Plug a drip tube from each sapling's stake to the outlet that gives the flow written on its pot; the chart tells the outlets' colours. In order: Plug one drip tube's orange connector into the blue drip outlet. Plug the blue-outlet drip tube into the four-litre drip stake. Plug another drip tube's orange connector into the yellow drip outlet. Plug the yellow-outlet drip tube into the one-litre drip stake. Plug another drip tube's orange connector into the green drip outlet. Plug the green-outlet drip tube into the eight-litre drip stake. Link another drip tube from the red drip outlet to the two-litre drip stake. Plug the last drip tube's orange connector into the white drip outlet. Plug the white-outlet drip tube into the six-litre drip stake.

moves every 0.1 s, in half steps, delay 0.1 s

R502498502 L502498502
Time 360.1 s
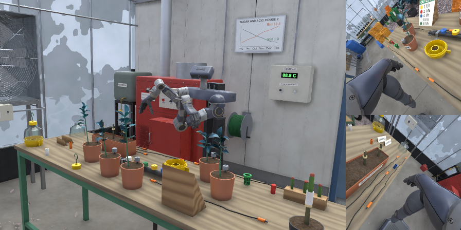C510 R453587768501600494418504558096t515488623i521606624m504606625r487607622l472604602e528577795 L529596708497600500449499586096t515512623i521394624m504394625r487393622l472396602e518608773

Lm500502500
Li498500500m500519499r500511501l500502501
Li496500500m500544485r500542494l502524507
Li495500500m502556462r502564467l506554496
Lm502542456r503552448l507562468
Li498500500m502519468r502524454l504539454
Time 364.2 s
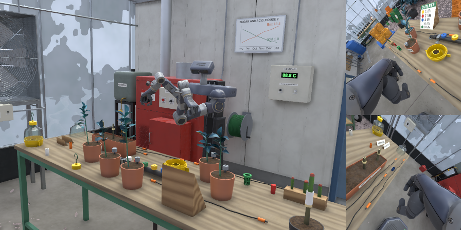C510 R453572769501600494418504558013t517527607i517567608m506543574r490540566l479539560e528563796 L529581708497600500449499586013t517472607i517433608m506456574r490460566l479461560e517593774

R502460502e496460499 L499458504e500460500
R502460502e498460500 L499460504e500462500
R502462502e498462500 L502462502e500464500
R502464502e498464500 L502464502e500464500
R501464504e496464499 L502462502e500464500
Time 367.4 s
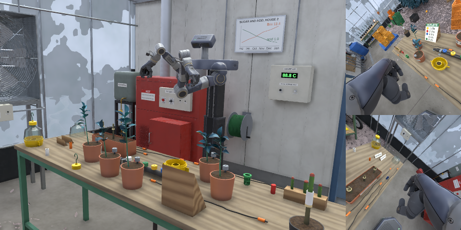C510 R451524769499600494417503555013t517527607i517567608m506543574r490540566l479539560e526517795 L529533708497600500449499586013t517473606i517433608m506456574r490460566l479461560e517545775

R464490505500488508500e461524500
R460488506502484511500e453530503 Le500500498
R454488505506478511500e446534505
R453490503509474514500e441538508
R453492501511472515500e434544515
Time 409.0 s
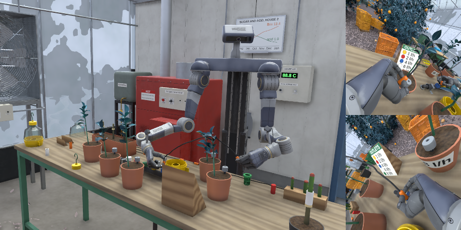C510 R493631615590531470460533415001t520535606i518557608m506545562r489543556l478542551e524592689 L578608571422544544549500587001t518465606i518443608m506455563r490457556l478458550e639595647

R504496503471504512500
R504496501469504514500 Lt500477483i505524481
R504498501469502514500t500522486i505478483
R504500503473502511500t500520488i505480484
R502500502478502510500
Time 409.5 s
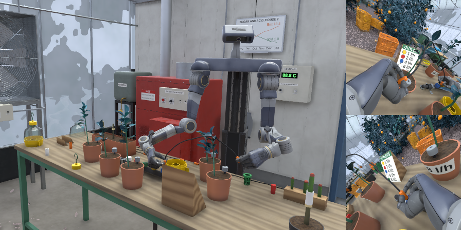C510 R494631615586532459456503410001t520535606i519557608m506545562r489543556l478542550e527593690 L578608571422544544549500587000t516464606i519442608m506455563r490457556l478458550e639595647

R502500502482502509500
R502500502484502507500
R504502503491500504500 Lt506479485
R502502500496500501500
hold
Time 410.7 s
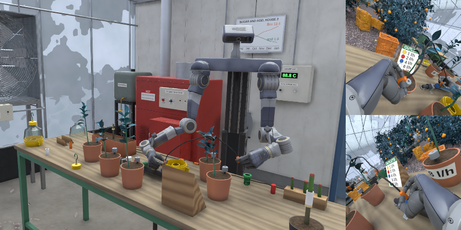C510 R494632614583531454455488411001t519535606i518557608m506545562r489543556l478542550e527593690 L578608571422544544549500587000t515464605i519443608m506455563r490457556l478458550e639595647

hold
hold
R500498498499498504500
R499500494497496505500
R501502494
R500506500500498500500 Lt506478485i505523480
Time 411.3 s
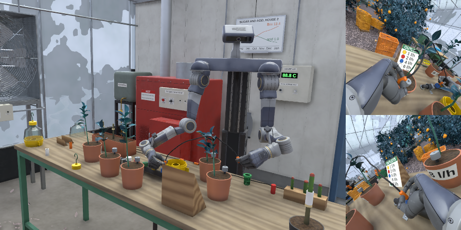C510 R494632614583532455457486411001t519535606i518557608m506545562r489543556l478542550e526592689 L578608571422544544549500587000t515464605i519443608m506455563r490457556l478458550e639595647

R500508502
R499506504
R497506505t500521487i505478483
R495508505t501523485i506477481
R495508505
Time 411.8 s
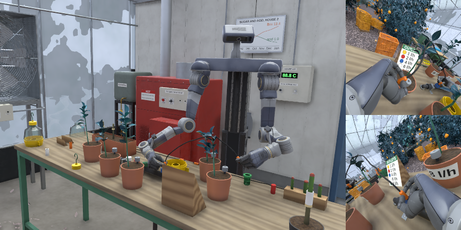C510 R494633614584532456458486410001t519535606i519557608m506545562r489543556l478542550e524592688 L578608571422544544549500587000t516464605i519443608m506455563r490457556l478458550e639595647

R497508505t500523485
R496508507
hold
hold
R499508506
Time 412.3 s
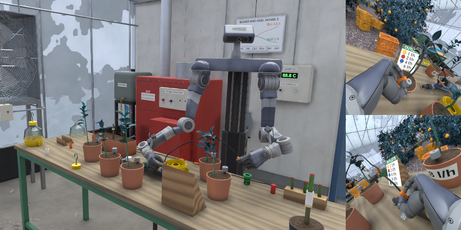C510 R493634614584533456459486410001t520535606i518557608m506545562r490543556l478543550e523591688 L578608571422544544549500587000t516464605i519443608m506455563r490457556l478458550e639595647

R498510508
R500516508
R500524510
R502532513t501524483i505477483
R502540513
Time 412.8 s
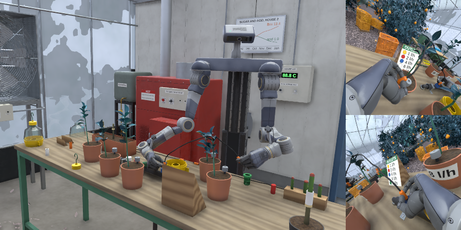C510 R493634614583534456459484410001t521535606i519557608m506545562r490543556l479543550e522591688 L579608571422544544549500587000t516464605i519443608m506455563r490457556l478458550e639595647

R502540513
R503534515 Lt506478486
R502522511
R500510508
R500506508
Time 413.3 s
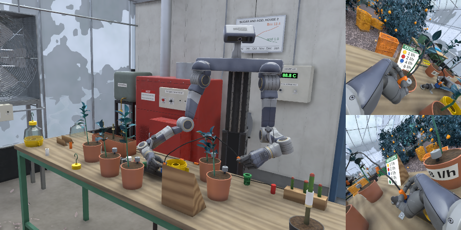C510 R493635613583536457460485410001t523536606i519557607m506545562r490543556l479543551e522591687 L578608571422544544549500587001t518464605i519443608m506455563r490457556l478458550e639595647

hold
hold
hold
R501506506t499518489i504482488l500499500
R502506502t499507497i501493497
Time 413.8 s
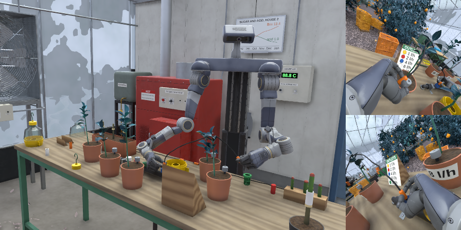C510 R493634613584534457460486410001t522535606i519557608m506545562r490543556l479544551e522591688 L578608571422544544549500587001t519465605i519443608m506455563r490457556l478458550e639595647

Rt500499500i500501500l501500500
Rt500498500i500502500l500501500
Rt500497500i500503500l500500499
R503504505t500496501i500504500l500499500
R503496505505504495500t497493502i499508500m500499505r500498503l501497503
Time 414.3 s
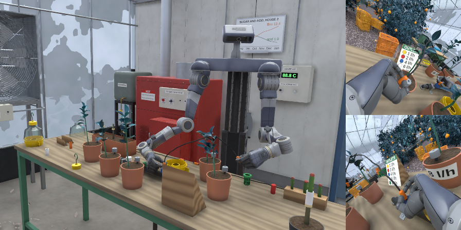C510 R493634613583534456459486410006t523531606i518560608m506545562r490543556l479544550e522591688 L578608571422544544549500587001t519465605i519443608m506455563r490457556l478458550e639595647

R503488507508502491500t495493502i499506500m500499506r500499503l501495506
R504482509510502492500t496498499m500500506r500498506l501496509
R504480509509504494500m500500506l499498506
R505480505509502494500m500500505l500500504
R504482503509500494500t499501500m500499505r500500502l500500501
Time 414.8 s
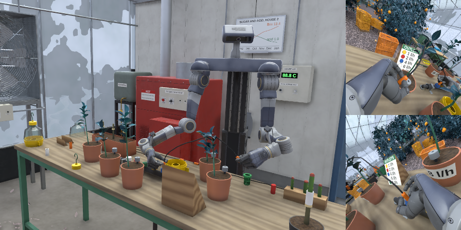C510 R494630615585533458457497410013t518527606i517566608m506544571r490541563l478539559e526593690 L578608571422544544549500587001t520465606i519443608m506455563r490457556l478458550e639595647

R502488502507500497500r500500502
Rr500500502
Rr500500502
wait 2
R500498500t500505500i500495500
R500496498r500499501
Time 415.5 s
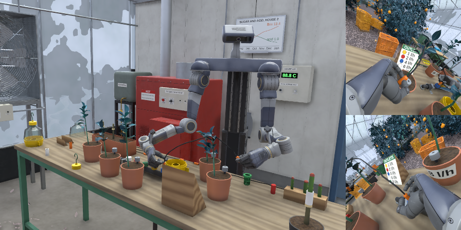C510 R494629615585533459457500410012t517528607i517566608m506544574r490541565l479539559e527593690 L578608571422544544549500587001t520465606i519443607m506455563r490457556l478458550e639595647

R500496500i500495500
Ri501495500
Rt500501500i501495500
Rt500502500i501495500
Rt500503500i500495500
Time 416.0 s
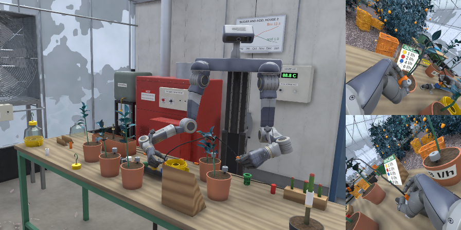C510 R493628614585533459457500410003t517533607i519558608m506544574r490540566l479539559e527593690 L578608571422544544549500587001t520465606i519443607m506455563r490457556l478458550e639595647

Rt500503500i500495500
Rt500503499i500495499
Rt500503500i501494499 Lt501477486
Rt500503500
Rt500503499i501495498
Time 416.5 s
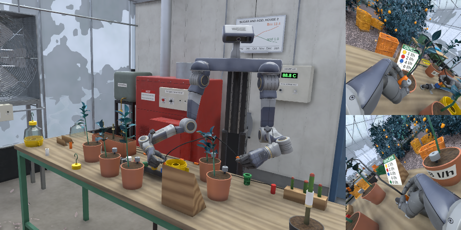C510 R493628614585533459457500410000t517536607i519553609m506543574r490540566l479539559e527593690 L578608571422544544549500587001t519465606i519443608m506455563r490457556l478458550e639595647

Rt500505499i500498499
Rt500506499
Rt501509495i502491494m500500499r500501499
Rt502518487i504482486m500500497r500500497l500500498
R502502502t503520485i505480484l501500497
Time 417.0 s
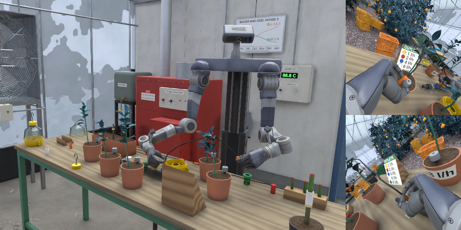C510 R493628614585533459457500410000t517538608i519553609m507544574r490540566l479539559e527593690 L578608571422544544549500587001t519465606i519443608m506455563r490457556l478458550e639595647

R502508502t502515490i504484489m500500497r500500497
R502514502t502512492i503487491m500500497r500500497l501501497
R502520502t502515490i504484489m500500497r500500497
R502522502t502518488i504483487m500500497r500500497l500500498
R502520502502500498500t502521487i504481486m500500497r500500497l500500498
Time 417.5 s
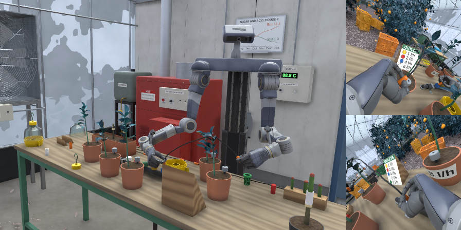C510 R494629614585532459457499410000t518538606i519551608m507544569r490540561l479540555e526592689 L578608571422544544549500587001t519465606i519443608m506455563r490457556l478458550e639595647

Rt503523485i505480484m500500497l500500498
R501520504t503525482i505478481m500500497r500501497l500501498
R501520504t504526481i506477480m500500497l500501498
R501524504m500501498
R503528505m500501498r500501499l500501499
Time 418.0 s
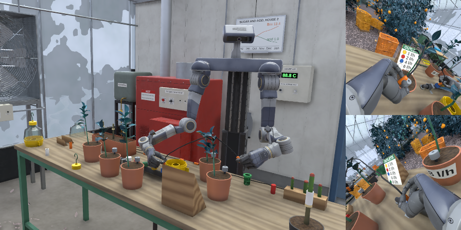C510 R493630614585532459457499410000t518538606i519551607m507544564r490541557l478541552e525592689 L578608571422544544549500587001t519465606i519443608m506455563r490457556l478458550e639595647

R505536507
R505540507r500501499
R504542509r500501499
R506544509t503525482
R505532507i505477481r499502499
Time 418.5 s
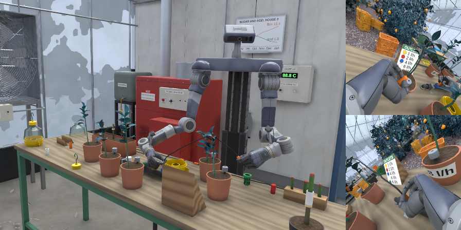C510 R493631614585532458457498410000t518538605i519551607m507545563r490542556l478542551e524592688 L579608571422544544549501587001t519465606i518443608m506455563r490457556l478458550e639595647

R503512505
R504504503
R504504503
R505504505
hold
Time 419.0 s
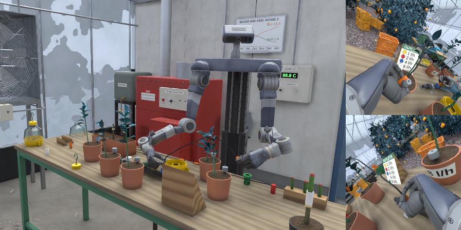C510 R493631614585533459457500410000t518539606i520551608m507545563r490543556l478542551e526593689 L577608571422544544549500587001t519465606i518443608m506455563r490457556l478458550e639595647

hold
R502504502t503523483i505479482m500500501r500500501
R500504502t502513492i502491491m500499504r500500503l501498502
Rt500496499i499508499m499501507r500498505l501498506
Rt499489501i498515500m499499510r500497508l501498507 Lt500477486
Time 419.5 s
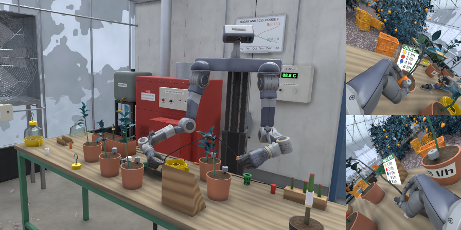C510 R493631614585532459457500410000t518539606i519552607m507544565r490543557l478541552e525592689 L578608571422544544549500587001t519465606i518443608m506455563r490457556l478458550e639595647

Rt499486503i498516501m500498505r500499504
Rt499488503m500499504r500500502l500499504
R493496505t499496500i499503500m500500502r500500502l500500502
R486492509t500501499r500500502
R479488514
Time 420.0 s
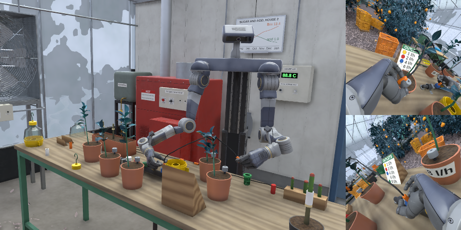C510 R492631614585532459457500410015t517525607i517568608m506543573r490541564l478539560e524592689 L578608571422544544549500587001t517464606i518443608m506455563r490457556l478458550e639595647

R474486515i500499500r500499501
R482490509r500499501
R495496503
hold
hold
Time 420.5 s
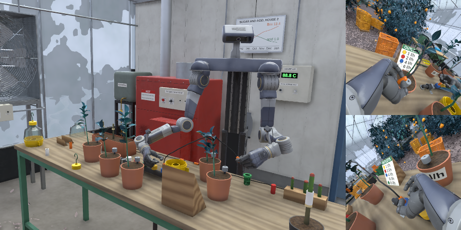C510 R487629617585532459457500410013t517527607i517567608m506543574r490540566l479539560e522591688 L577608571422544544549500587001t516464605i519443608m506455563r490457556l478458550e639595647

hold
R501484506501500504500
R504468509504500509500
R526464495505498513500
R550470475505498513500
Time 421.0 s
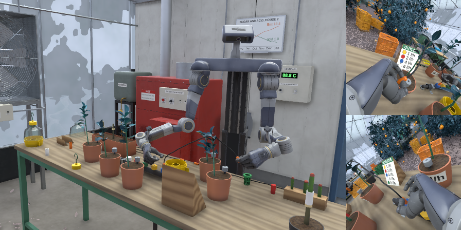C510 R489624617583539460457500410013t517527607i517567608m506543574r490540566l479539560e526593690 L577608571422544544549500587001t516464605i519443608m506455563r490457556l478458550e639595647

R564478454505500513500
R570488439505500513500
R570496435504498511500
R573500439504500509500 Lt505478487i506523480
R577500450505500507500
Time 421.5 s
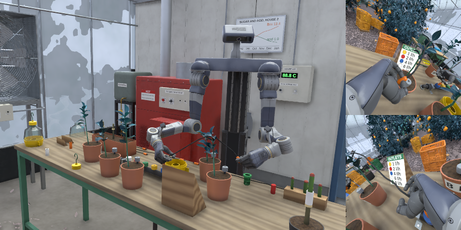C510 R508621601579550464458500409013t517527607i517567608m506543574r490540566l479539560e536595694 L578608571422544544549500587001t516464605i519443608m506455563r490457556l478458550e639595647

R577498463503500507500
R570496477
R560496488501500504500
R546496495
R531496498
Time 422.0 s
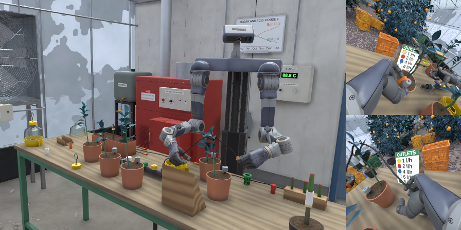C510 R525621594576554465458500409013t517527607i517567608m506543574r490540566l479539560e541596699 L578608571422544544549500587001t517465605i518443608m506455563r490457556l478458550e639595647

R516498501
hold
R502498502
hold
L502496502
R502500502 L501480504
L499458504
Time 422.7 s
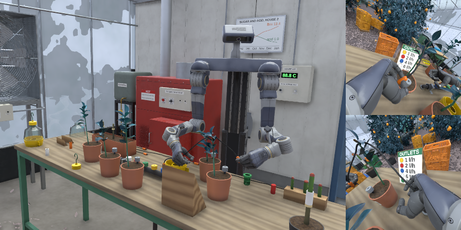C510 R527621594576554465458500409013t517527607i517567608m506543574r490540566l479539560e542596700 L578607571422544544549500587001t517465605i518443608m506455563r490457556l478458550e639595647

L499438506
L498424508
L500410512
L502400519
L509398528
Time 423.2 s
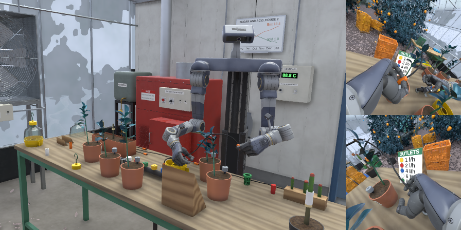C510 R527621594576554465458500409013t517527607i517567608m506543574r490540566l479539560e542596700 L577587573422544544549500587001t517465605i518443608m506455563r490457556l478458550e639594644

L515404538
L521428547
L526452552
L525472548
L523488537
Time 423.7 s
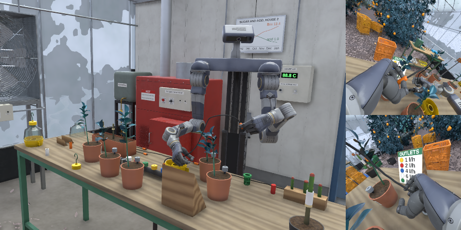C510 R527621594576554465458500409013t517527607i517567608m506543574r490540566l479539560e542596700 L583568584422544544549500587001t517465605i518443608m506455563r490457556l478458550e640595646

L514496521
hold
hold
hold
hold
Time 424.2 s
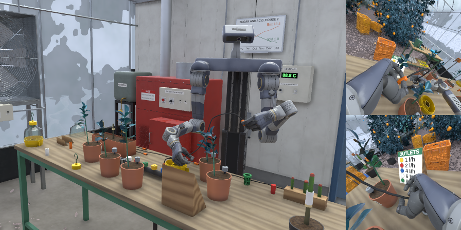C510 R527621594576554465458500409013t517527607i517567608m506543574r490540566l479539560e541596700 L585567587422544544549500587001t517465605i518443608m506455563r490457556l478458550e640595647

hold
hold
hold
R490486510 L495512497
R478472520 L487526491500498500500
R466462526 L484536489500496500500
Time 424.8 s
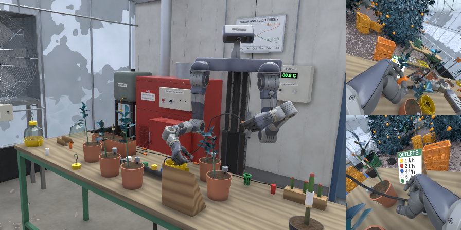C510 R525618596576554465458500409013t517527607i517567608m506543574r490540566l479539560e542596700 L584570586422544544549500587001t517465605i518443608m506455563r490457556l478458550e640595648

R456454528 L482540486500496500500
R445444530 L483544484500496500500
R437438530 L485546483500494500500
R431438527 L487548481500492500500
R429440527 L487548481500492500500
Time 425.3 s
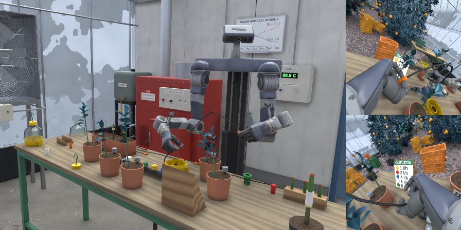C510 R509603603576554465458500409013t517527607i517567608m506543574r490540566l479539560e537595695 L579582581420544540545500589001t517465605i518443608m506455563r490457556l478458550e639596653

R426446524e448488467 L490550480500492500500
R422452523 L492554478500492500500
R421462519 L495560473498492500500
R422472513 L500562471498490500500
R431484508 L504558472500490500500
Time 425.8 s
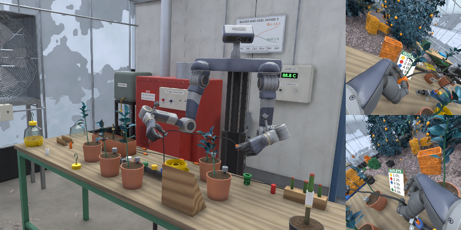C510 R488592608577554465458501409014t516527608i517567608m506543574r490540566l479539560e522591686 L576598574417544534538500592001t517465606i518443608m506455563r490457556l478458550e639596655

R442490505 L507550475500492500500
R450488506t501502497 L513538478500492500500
R458486508 L518526481t503475483
R468484508t500504494 L519512487t502472478i506524481
Lt502478484i504518488l500500501
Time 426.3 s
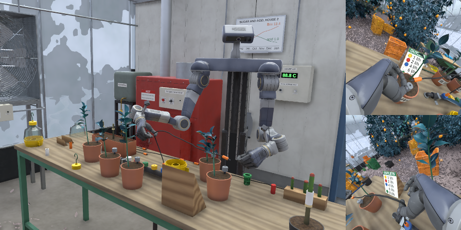C510 R477591609576554464458500409014t516526606i517567608m506543574r490540566l479539560e514587683 L577608569415544531534500594000t520459603i520450604m506455563r490457556l478458550e639596654

Rt502502497 L502498500t502480486
Rt501501500 Lt497500503i499499504m500502512r500503510l501503509
Rt500499502 Lt498498502
Lt499496498i501504499m500501509
R504500501 Lt502484489i503514490m500499500r500499500l501500500
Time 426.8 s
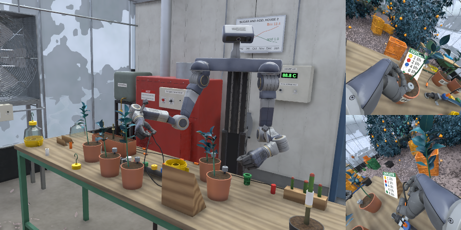C510 R476591609576554465458500409013t518528606i517567608m506543574r490540566l479539560e514586683 L577608568415544531534500594000t518460607i519449608m507457573r490460565l479461559e639596654

Lt502486490i503513491m500500497r500500497l501499497
Lt501491495i501508495m500500497r500500497
R502498502 Lt500497498i500503498m500500497r500500497l501500497
Lt500500499i500501500m500500497r500500497l500500498
Li500500499m500500497l500500498
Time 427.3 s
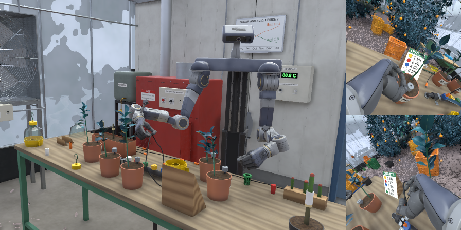C510 R476591609576554465458500409013t517527606i517567608m506543574r490540566l479539560e514586683 L577608568415544530534500594000t517460606i519449607m507456569r490460561l479461555e639596654

Lm500500497r500499498l500499499
Lm500499499
Rt499494501i499506500 Lt500500499i500499500r499499500
Lt500506501i499493501m500500502r500500502l500500502
Rt499495500 Lt500511501i499486501m499501505r500501504
Lt500512501i498485501m499500504r500500504l501502503
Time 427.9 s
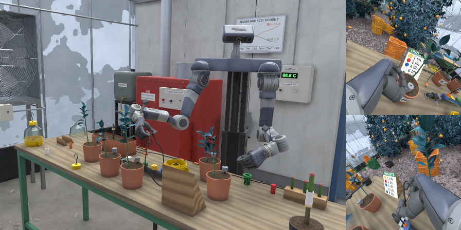C510 R476591609576554465458500409021t517522607i517572608m506543574r490540566l479539560e514586683 L577608568415544531534500594000t517463606i519445607m507456568r490459561l479460555e639596654

Lm500499504r500499503l501502503
Lm500500503r500500502l500501503
Lr500500502
hold
R501498504 Li500501500m500500501l500500501
R498494510
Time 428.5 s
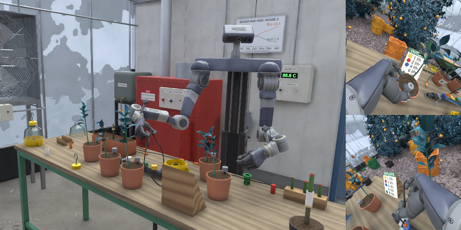C510 R476591609576554465458500409022t516521606i516573608m506543574r490540566l479539560e514586683 L577608568415544531534500594015t517474607i517432608m506457574r490459565l479461559e639596654

R496490522 Lt500499500
R492486531
R487482542
R483480552
R480480557
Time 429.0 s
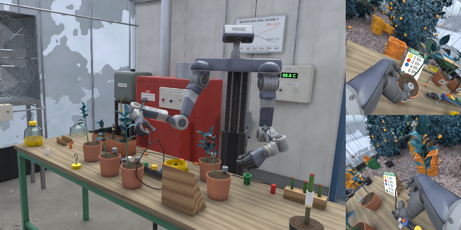C510 R474588617576554465458500409022t516521606i516573608m506543574r490540566l479539560e512586685 L577608568415544531534500594014t517473607i517433608m506456574r490459566l479461560e639596654

R478482557
R479484551
R483488542
R490494529
hold
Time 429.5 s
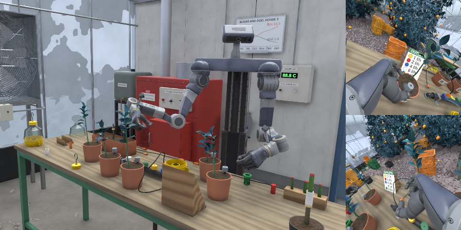C510 R468584630576554465458500409022t516521606i516573608m506543574r490540566l479539560e509585687 L577608569415544531534500594013t517473607i517433608m506456574r490459566l479461560e639596654

R502498502
hold
hold
hold
hold
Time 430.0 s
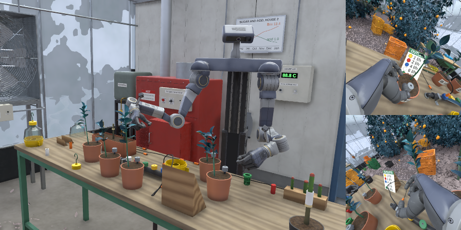C510 R468584631577554465458500409022t516521606i516573608m506543574r490540566l479539560e508585687 L577608568415544531534500594013t517473607i517433608m506456574r490459566l479461560e639596654

R502496502
hold
hold
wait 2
L502498500
L500496498
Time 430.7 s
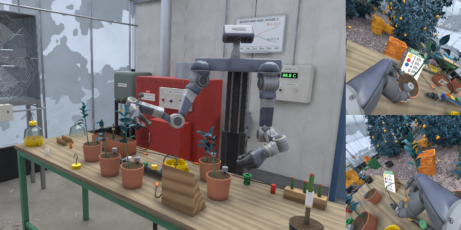C510 R468584631577554465458500409022t516521606i516573608m506543574r490540566l479539560e508585687 L577608568415544530534500594013t517473607i517433608m506456574r490459566l479461560e639596654

L498492498498500502500
L498490498e512500492
L499490496498500502500e516498491
L499490494498500502500e516498489
L498490498e518498489
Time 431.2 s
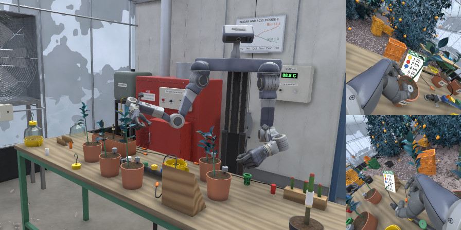C510 R468584631577554465458500409022t516521606i516573608m506543574r490540566l479539560e508585687 L576606567415543530534502594013t517473607i517433608m506456574r490459566l479461560e642595652

L500494498498500500500e522498492
Le524498493
Le524498495
L505502503e523496497
L505506505502500500500e525496499
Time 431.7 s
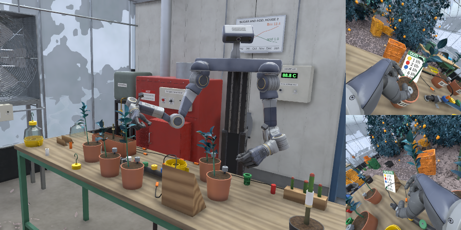C510 R468584631577554465458500409022t516521606i516573608m506543574r490540566l479539560e508585687 L576605567415544530534503594013t517473607i517433608m506456574r490459566l479461560e648595651

L507508507502500498500e523496498
L506508509502500498500e520498500
L505506507e516498501
L505506507502500500500e512498500
L503504505e508498500
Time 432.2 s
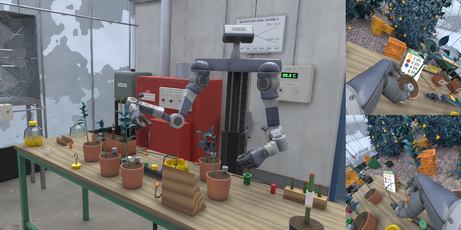C510 R468584631577554465458500409022t516521606i516573608m506543574r490540566l479539560e508585687 L577608568415544531534500594013t517473607i517433608m506456574r490459566l479461560e652594651

Le505498497
L502500502
hold
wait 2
Le511498494
Le524494491
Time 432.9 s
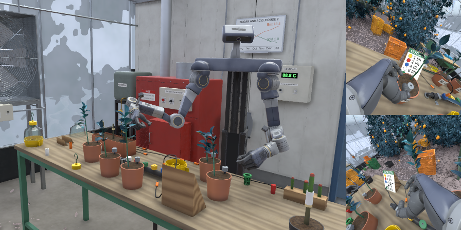C510 R468584631577554465458500409022t516521606i516573608m506543574r490540566l479539560e508585687 L577608569415544531534500594013t517473607i517433608m506456574r490459566l479461560e654594651

Le533490488
Le536488485
Le538488483
Le534488484
hold
